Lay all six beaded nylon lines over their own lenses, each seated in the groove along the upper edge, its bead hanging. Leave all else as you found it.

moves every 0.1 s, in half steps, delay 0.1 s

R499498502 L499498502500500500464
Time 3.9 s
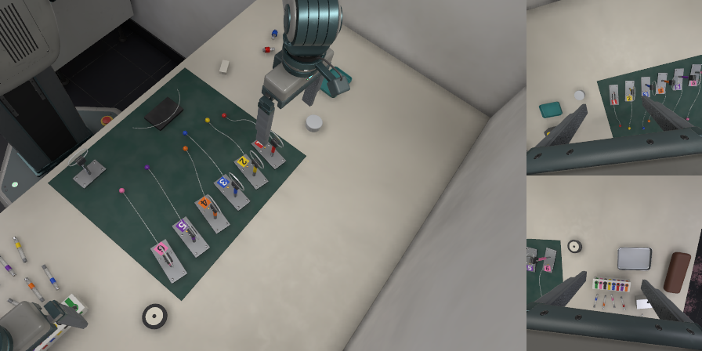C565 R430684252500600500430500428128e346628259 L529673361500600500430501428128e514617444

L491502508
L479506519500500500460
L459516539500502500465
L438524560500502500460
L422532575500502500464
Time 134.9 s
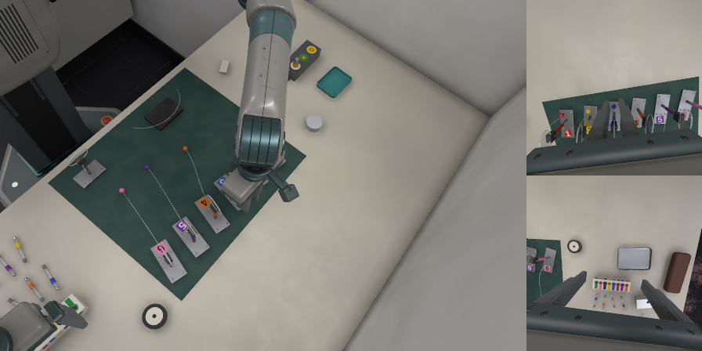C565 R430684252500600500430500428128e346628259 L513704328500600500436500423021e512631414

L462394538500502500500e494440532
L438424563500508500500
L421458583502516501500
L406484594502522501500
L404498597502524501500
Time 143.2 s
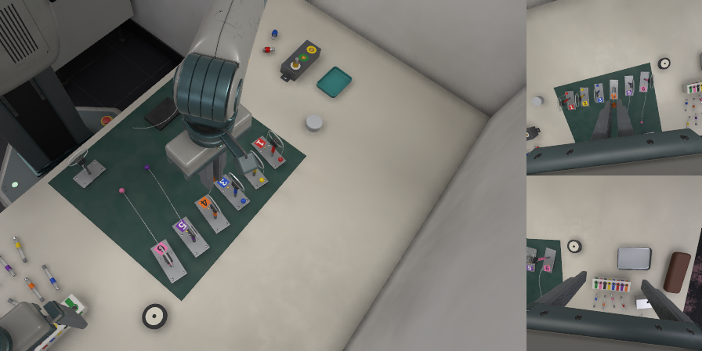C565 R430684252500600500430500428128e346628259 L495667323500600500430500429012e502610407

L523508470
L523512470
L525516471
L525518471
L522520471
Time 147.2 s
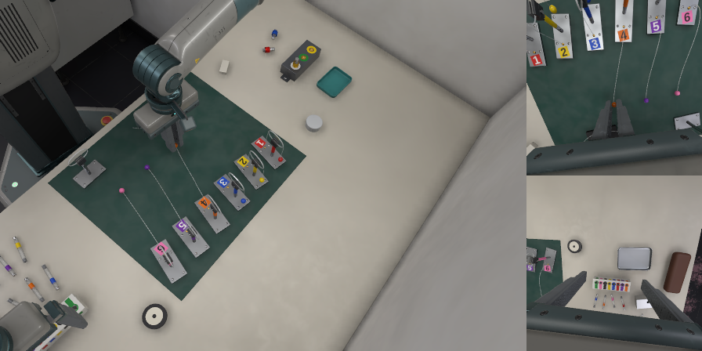C565 R430684252500600500430500428128e346628259 L469713366500600500430500429011e516628434

L499520502
L499508502500500500510
hold
hold
hold
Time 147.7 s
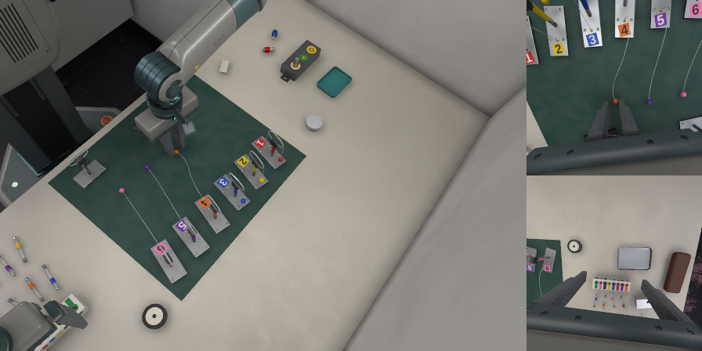C565 R430684252500600500430500428128e346628259 L469717366500600500430500429021e516631433

hold
L499486502
L500476500
L500464500
L499464502
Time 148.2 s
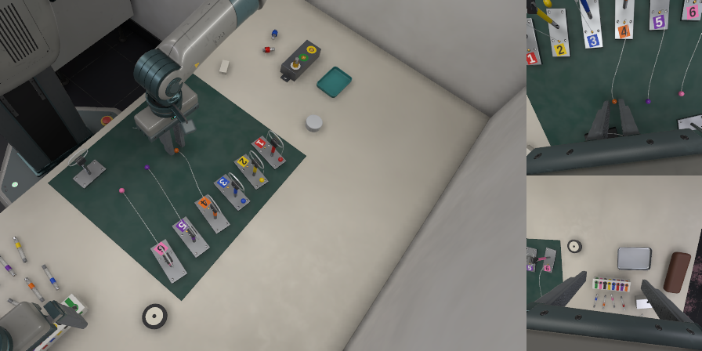C565 R430684252500600500430500428128e346628259 L469715366500600500430500429021e516630434

L499472502
hold
hold
hold
hold
L501502498500490500500
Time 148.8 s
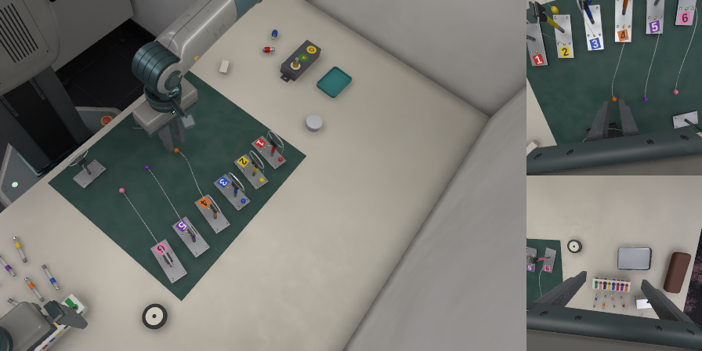C565 R430684252500600500430500428128e346628259 L469710366500600500430500429021e516627434

L504506495500480500500
L504514495500472500500
L503522497500472500500
L500528500500480500500e502510494
L499532502
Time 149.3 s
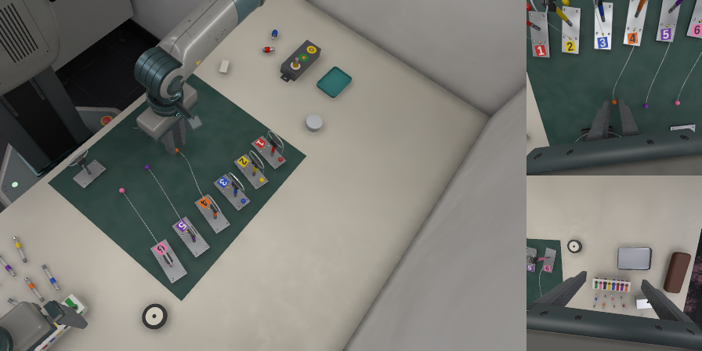C565 R430684252500600500430500428128e346628259 L470714365500600501442500418021e516629433

L499526502
L499516502
hold
L499502502
hold
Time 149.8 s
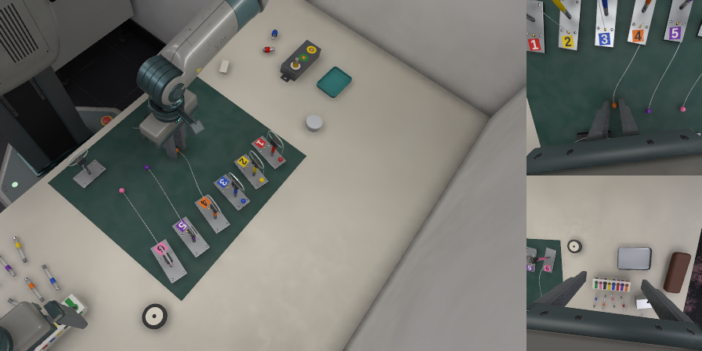C565 R430684252500600500430500428128e346628259 L470718365500600500444500417021e516630433

L499500502500500500489
hold
hold
hold
L500488500
L500470500
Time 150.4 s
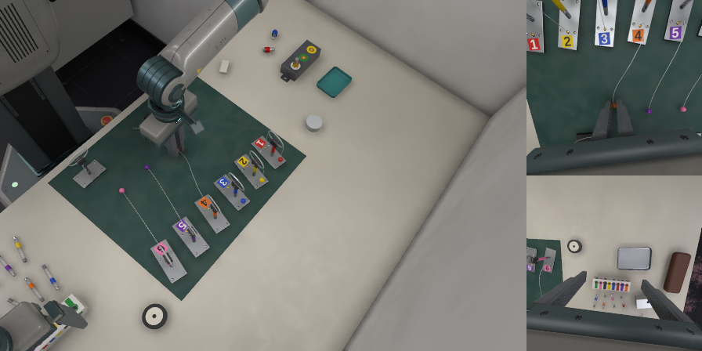C565 R430684252500600500430500428128e346628259 L470718365500600501444500417011e516630433

L500442497
L500410494498506499500
L500386484498510499500
L502372473500512500500
L510372458500512500500e477434483
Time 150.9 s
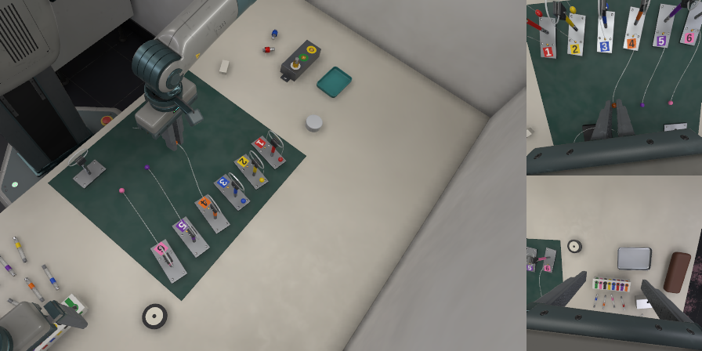C565 R430684252500600500430500428128e346628259 L470705363500600500441500419011e515623434

L519376445500512500500e475440473
L529386433500512500500e476450464
L541398422500512500500e476462451
L552412412500512500500e477474441
L561428407500512500500e476484432
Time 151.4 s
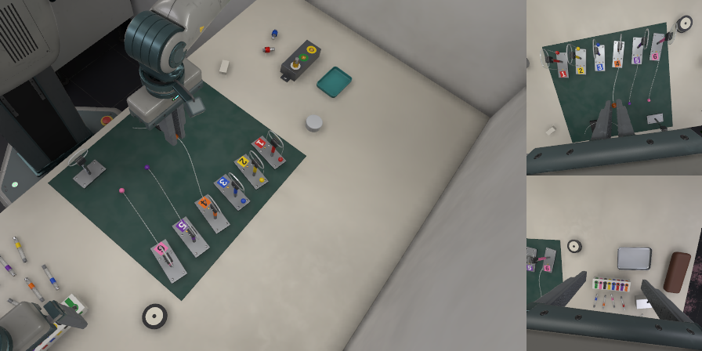C565 R430684252500600500430500428128e346628259 L476677349500600500434500425011e509610426

L562444413498510499500e478492434
L554462425498506499500e480496441
L543476444
L530488462
L520494477
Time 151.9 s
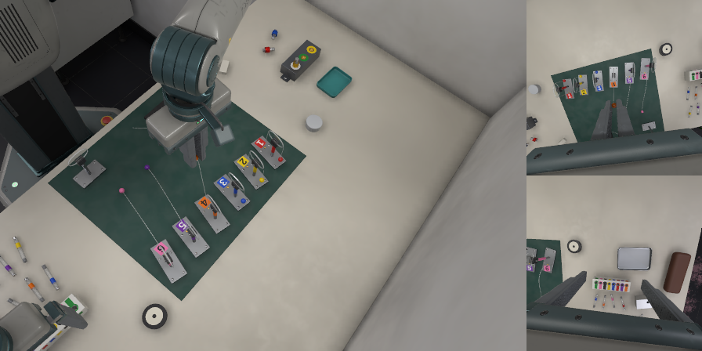C565 R430684252500600500430500428128e346628259 L487668333499600501430500429012e505608415

L512496486
L507498492
L503498497
hold
hold
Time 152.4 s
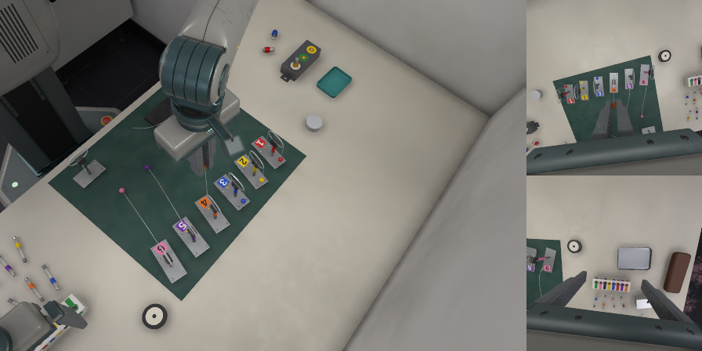C565 R430684252500600500430500428128e346628259 L489667330500600500430500429011e504609413

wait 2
L500498500
L501498498
L503498497
L504498495
L504498495
L505498494
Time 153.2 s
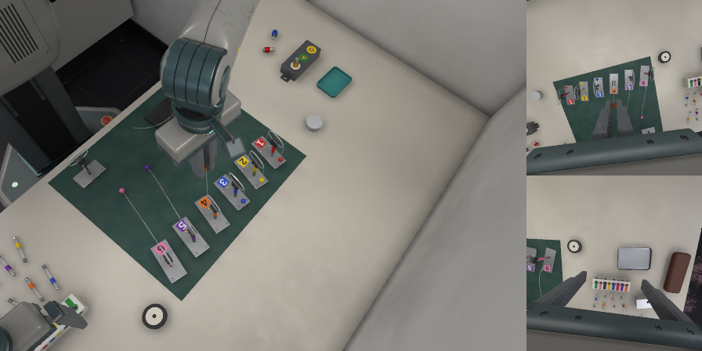C565 R430684252500600500430500428128e346628259 L490667329500600500430500429011e504609412

L505498494
L507498492
L508498491
hold
hold
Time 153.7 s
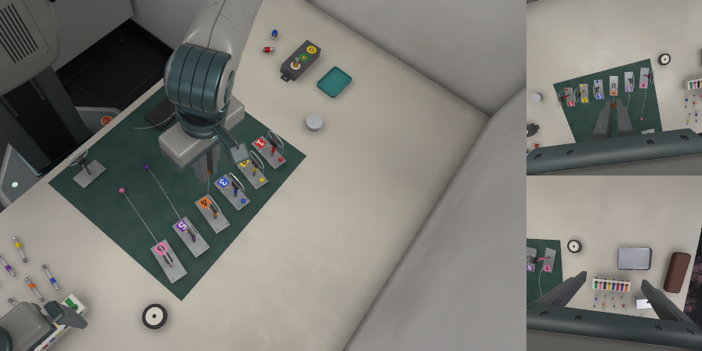C565 R430684252500600500430500428128e346628259 L491667327500600500430500429011e504610410

hold
hold
L504498495
L510498488
L517498480
L518500476
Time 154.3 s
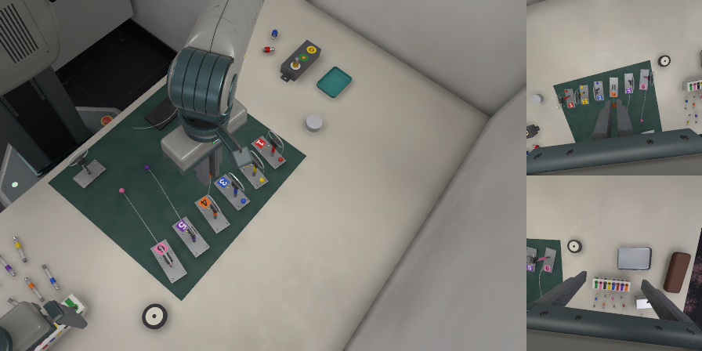C565 R430684252500600500430500428128e346628259 L493667325500600500430500429011e503610409

L521502473
L523506470
L526510470
L525512468
L523514470e488512468
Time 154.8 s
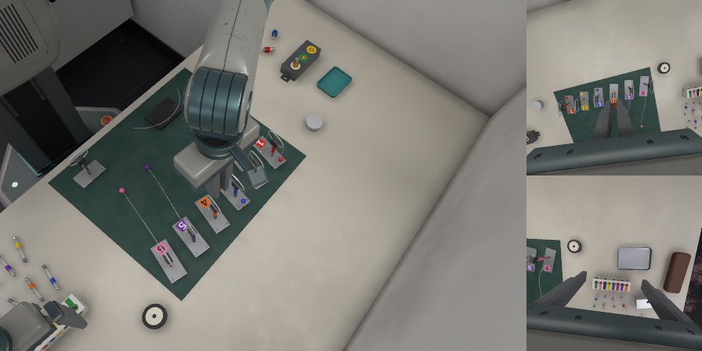C565 R430684252500600500430500428128e346628259 L497669319499600500430500429011e502612404

L522516471
L521520473
L522524474
L521526476498500499500
L520526477
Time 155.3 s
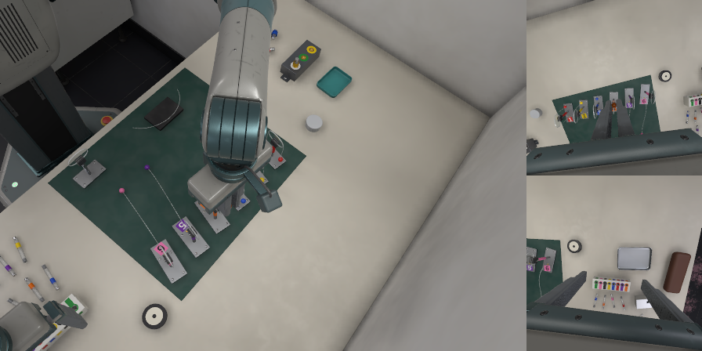C565 R430684252500600500430500428128e346628259 L502673312499600501430500429011e499616396

L517528480
L514526483
L512524486
L509520489498500499500
L505514494
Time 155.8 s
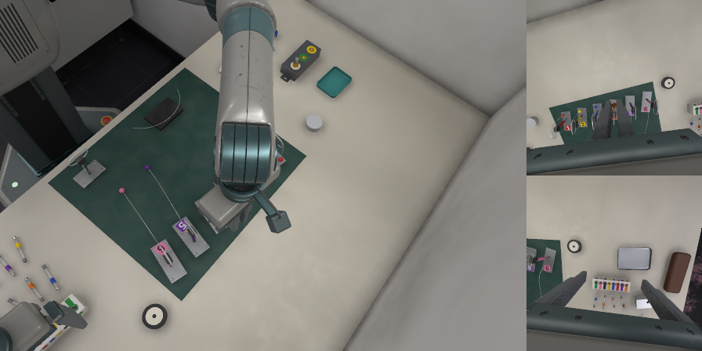C565 R430684252500600500430500428128e346628259 L506679308500600500430500429011e498619393

hold
hold
hold
hold
hold
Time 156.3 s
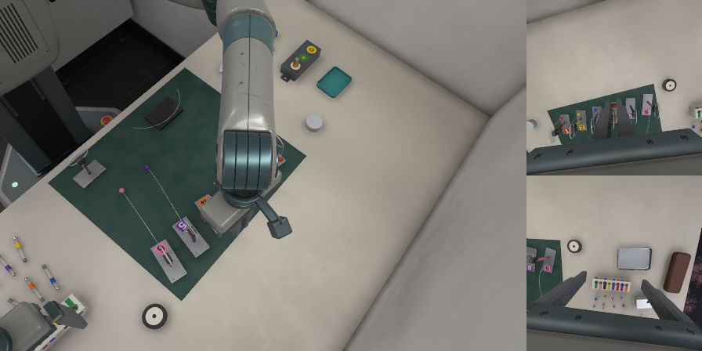C565 R430684252500600500430500428128e346628259 L506681307500600500430500429011e498621392

hold
hold
hold
hold
hold
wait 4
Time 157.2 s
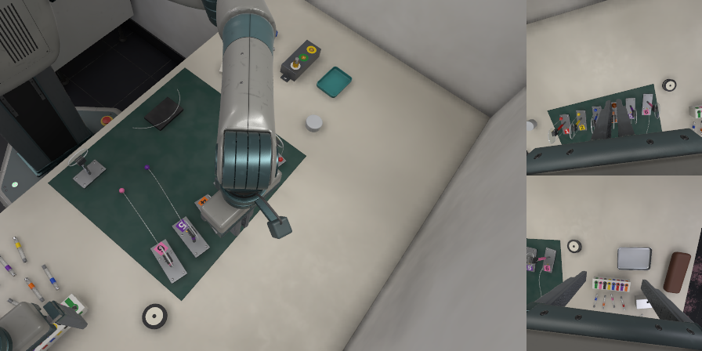C565 R430684252500600500430500428128e346628259 L506681307500600500430500429011e498621392

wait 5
L503506500
L505514497
L507524492
L508530491
L507534492
L507538492e496522483
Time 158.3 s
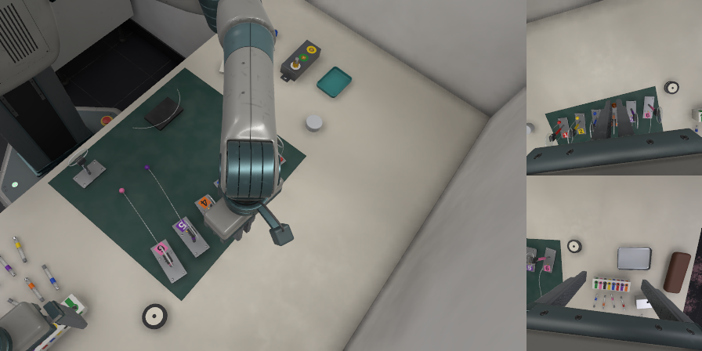C565 R430684252500600500430500428128e346628259 L508685305500600500430500429011e498623390

L505540497
L504542498
L502542501
L500542503
L498540506
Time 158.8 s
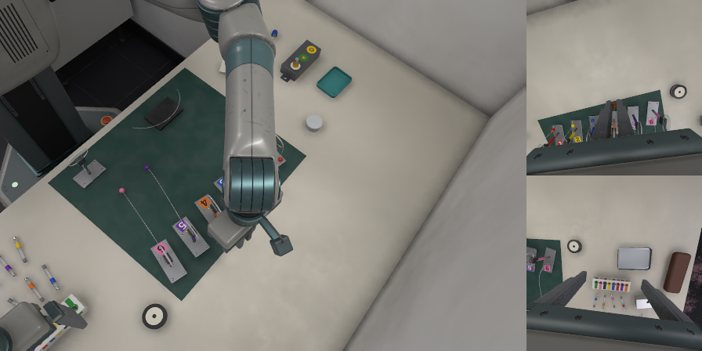C565 R430684252500600500430500428128e346628259 L508695304500600500430500429011e499628389

L495540509
L492540512
L490538515
L489538519e511518509
L486536522e511514512
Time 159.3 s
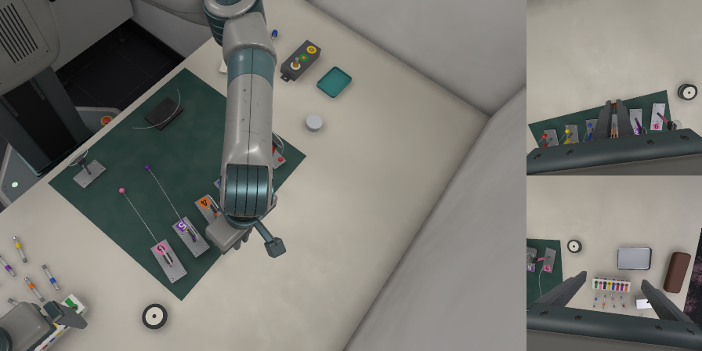C565 R430684252500600500430500428128e346628259 L507703306500600500430500429011e501632391

L481532526
L481528528
L480522530
L480518530
L479510527
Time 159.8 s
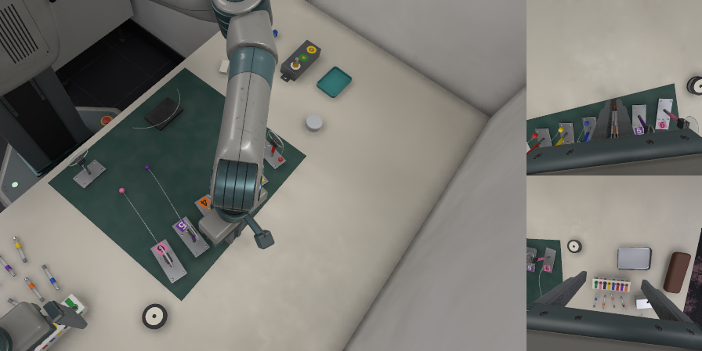C565 R430684252500600500430500428128e346628259 L503710312500600500430500429011e505634397

L483506523
L488500516
hold
L498498506
hold
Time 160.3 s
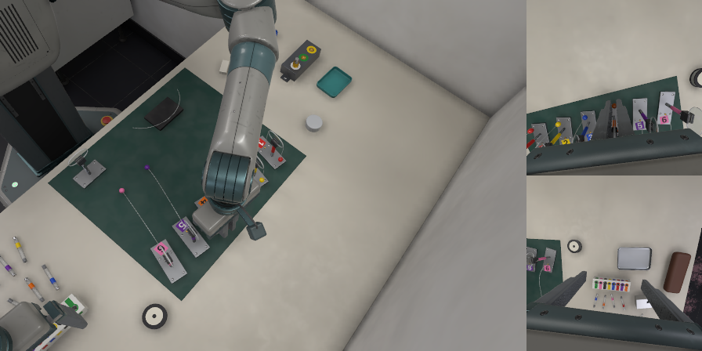C565 R430684252500600500430500428128e346628259 L501711314500600500430500429011e506634400

hold
L500498503502500501510
hold
L499498502500500500500
hold
L499496502
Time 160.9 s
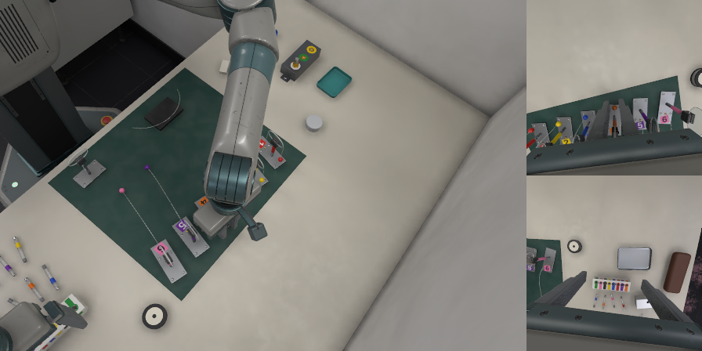C565 R430684252500600500430500428128e346628259 L501711314500600500430500429021e506634399

L500482503
L500464503
L499432502e491464498
L496408505
L483392514
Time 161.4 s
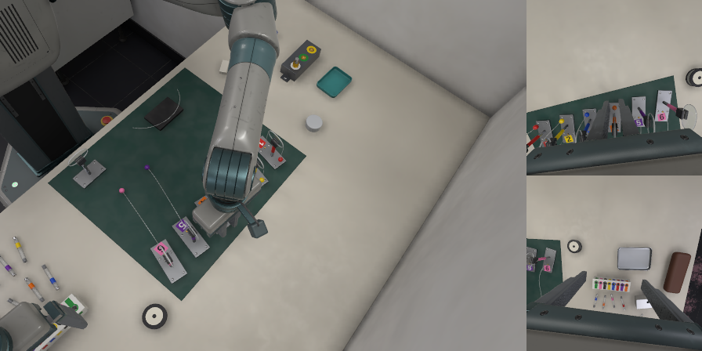C565 R430684252500600500430500428128e346628259 L501704314500600500430500429021e505629400

L467394527
L441420550500502500500e503452534
L421452567500504500500e509462545
L405480579502506501500e512472547
L400492583502506501500e512480544
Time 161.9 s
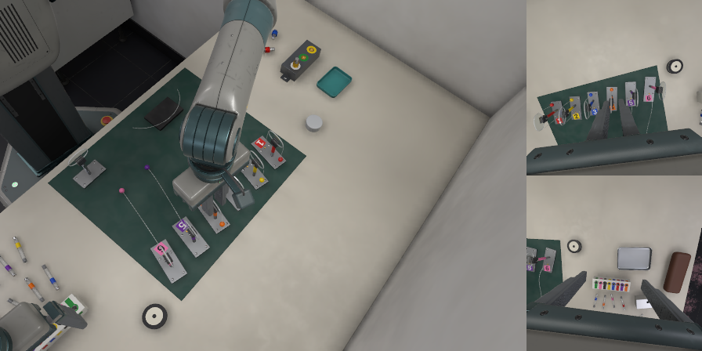C565 R430684252500600500430500428128e346628259 L493688321501600499429500429021e506620406

L399500584502506501500e510484540
L397508583502506501500e508490533
L398516581500506503500e508496528
L400528580503506503500e507502516
L406546575503506503500e508508509
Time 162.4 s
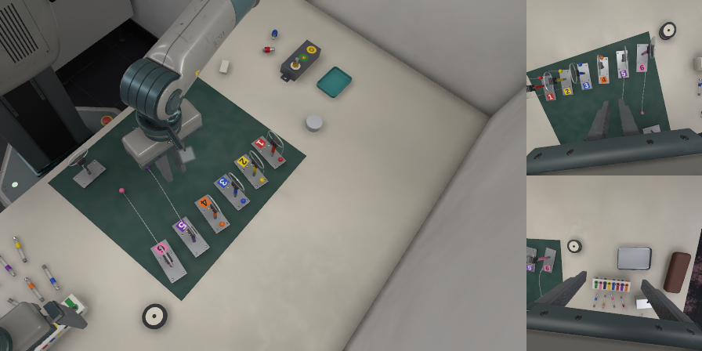C565 R430684252500600500430500428128e346628259 L470688340501600499426500433021e508615416

L416562570503506503500
L431582556500506503500
L449592544500506503500
L469584526
L483564514
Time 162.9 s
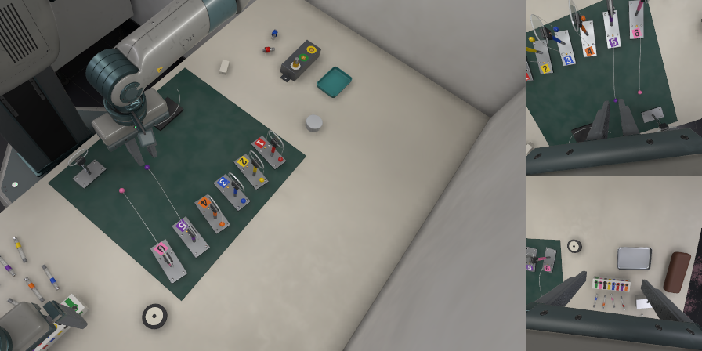C565 R430684252500600500430500428128e346628259 L455702351501600500423500436021e509619415

L492536506
hold
hold
hold
L502512501
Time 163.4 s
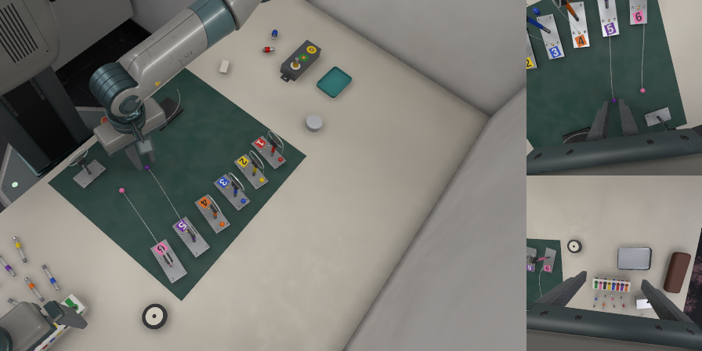C565 R430684252500600500430500428128e346628259 L453710353500600500423500437021e510625413

L502526501
L502536501
L502534501
L500526503
L499518502
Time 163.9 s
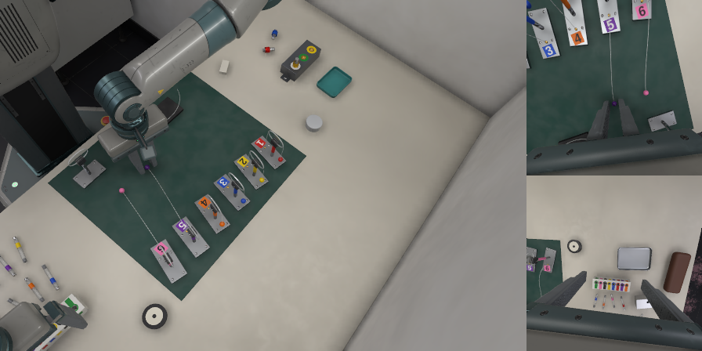C565 R430684252500600500430500428128e346628259 L454717353500600500423500437021e511629412

hold
L499502502
hold
L500498503500500500489
hold
hold
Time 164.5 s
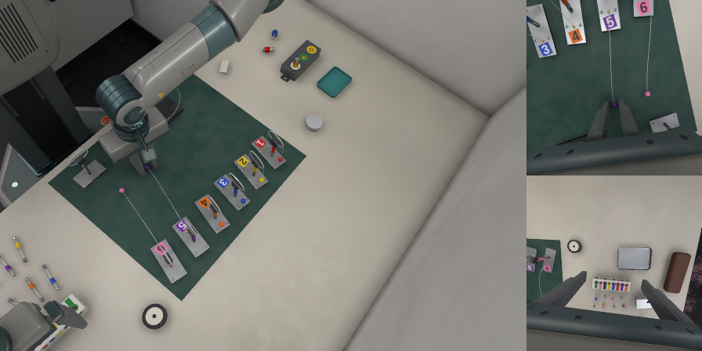C565 R430684252500600500430500428128e346628259 L454718353500600500423500437020e511630412

hold
L499496502
L500480500
L501458498
L502424491500496500500e491450508
L505396485500494500500
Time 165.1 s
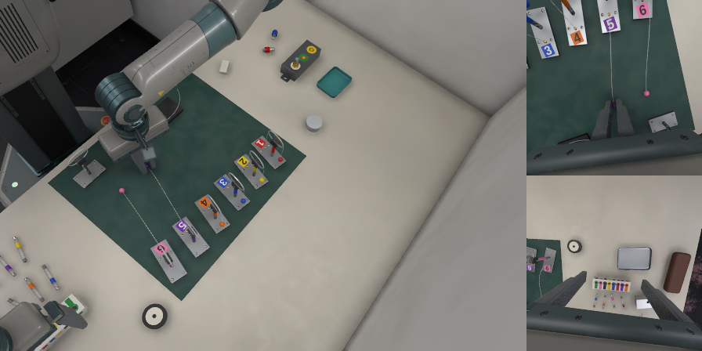C565 R430684252500600500430500428128e346628259 L454714352500600500423500437011e510626413

L511376472500490500500
L517372459500490500500
L527376444500490500500
L535386432500490500500
L547396421500490500500e471458470
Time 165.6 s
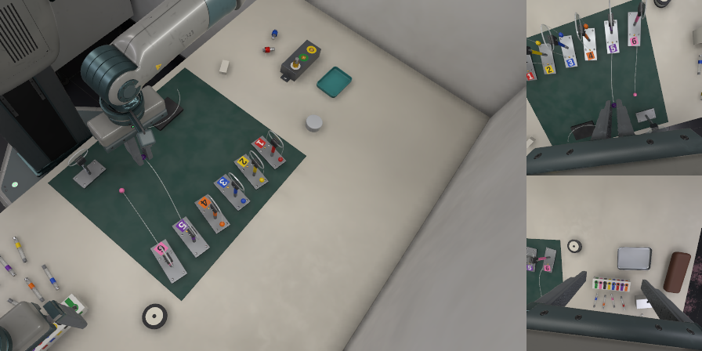C565 R430684252500600500430500428128e346628259 L457691346500600500427500432011e507614414

L555406415500488500500e469464463
L566420411498488499500
L571432411498490499500
L566452420
L556468435
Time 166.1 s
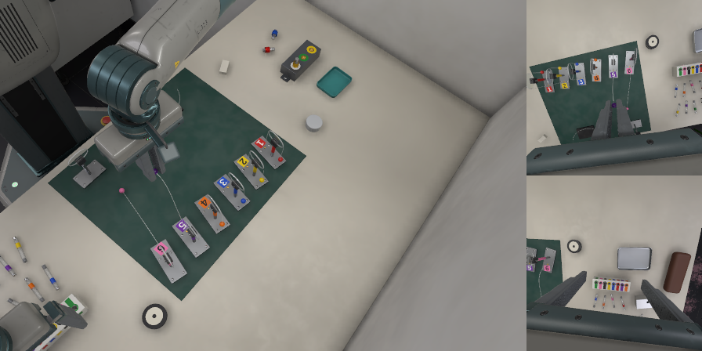C565 R430684252500600500430500428128e346628259 L469672327499600500432500426011e501607406

L539484455
L526490470
L517494483
L512496489
hold
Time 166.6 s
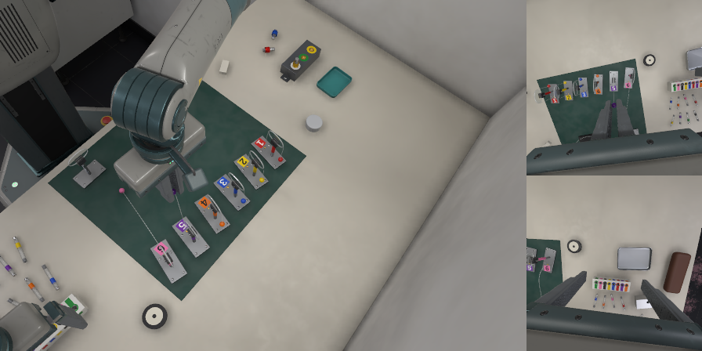C565 R430684252500600500430500428128e346628259 L477667317499600500433500426011e497608399

hold
L499498502498498499500
hold
hold
L500498503500500500500
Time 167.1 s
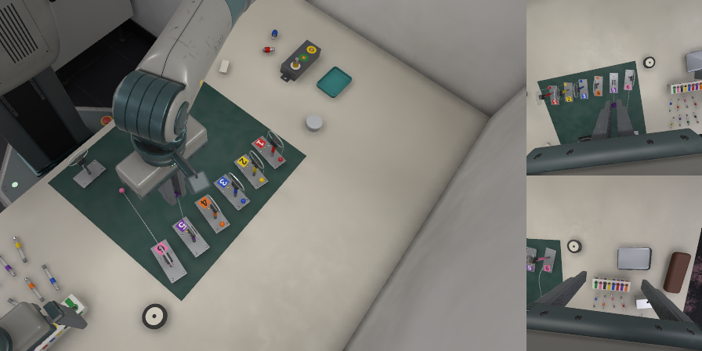C565 R430684252500600500430500428128e346628259 L478667316500600500434500425011e497608399

hold
L502498501
L500498500
L503498497
L504498495
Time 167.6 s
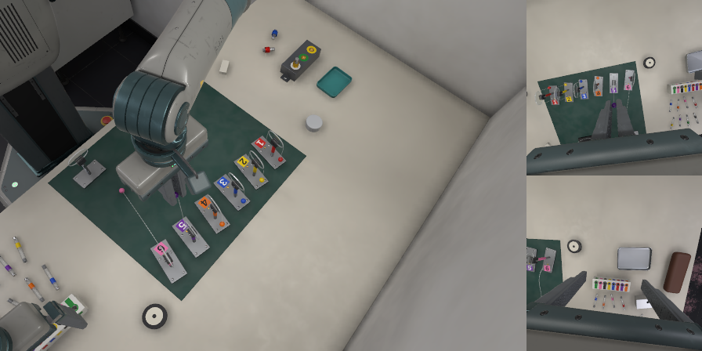C565 R430684252500600500430500428128e346628259 L478667315500600500434500425011e497608398

L505498497
L505498497
L505498497
L505498494
L508498491e492500488
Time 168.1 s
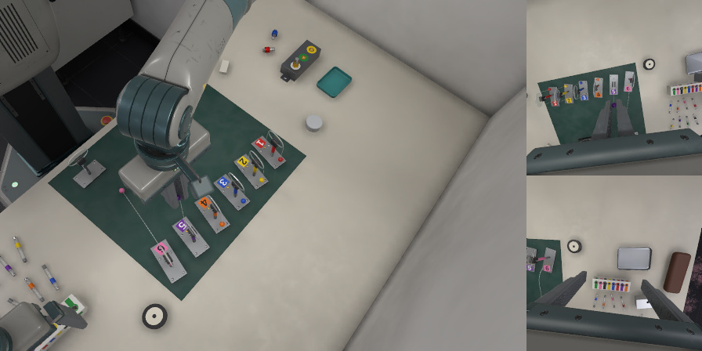C565 R430684252500600500430500428128e346628259 L479667314500600500434500425011e497609397

L507498492
hold
hold
hold
L505498497
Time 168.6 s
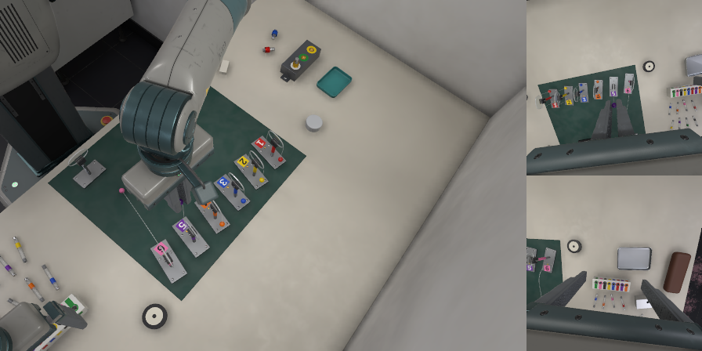C565 R430684252500600500430500428128e346628259 L480667312500600500434500425011e496608396

L512498489
L518498482
L521500479
L524504476
L526506472
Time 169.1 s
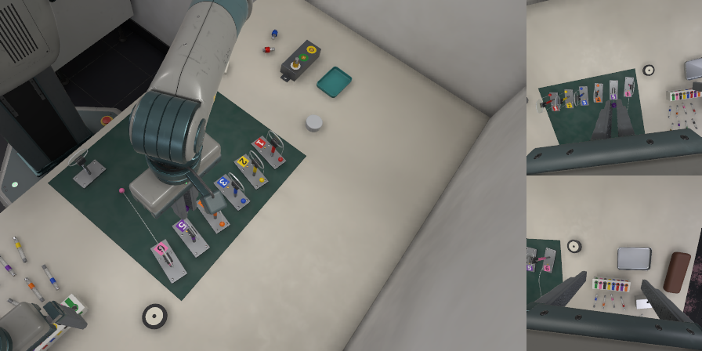C565 R430684252500600500430500428128e346628259 L483668309500600500434500425011e495609394

L528510471
L526512472
L523514473
L525518474
L525520474
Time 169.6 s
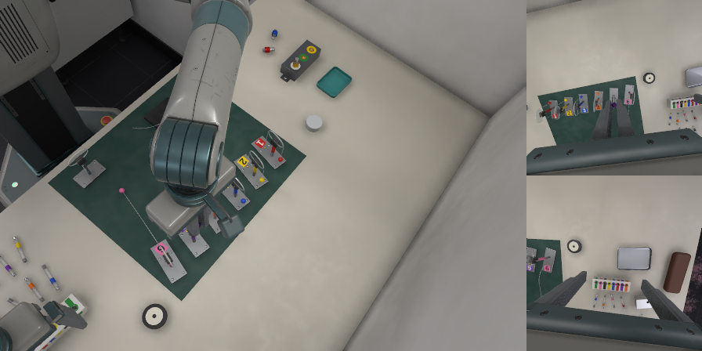C565 R430684252500600500430500428128e346628259 L489670302499600500434500425011e492613388

L524522476
L522524477
L520528477
L517528480e485520474
L517526483
